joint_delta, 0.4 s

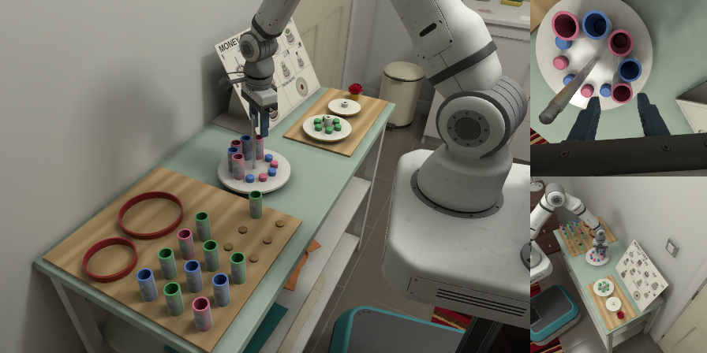R joints 23 37 111 1 31 -71, 548 -195 872, 0 0 -100, 74 -68 0, 44. Torso joints 530. Base. Camera 238 690 1447, 25 -75 -62, -95 -32 0

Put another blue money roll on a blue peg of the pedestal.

R463409639504454603500 B500500500
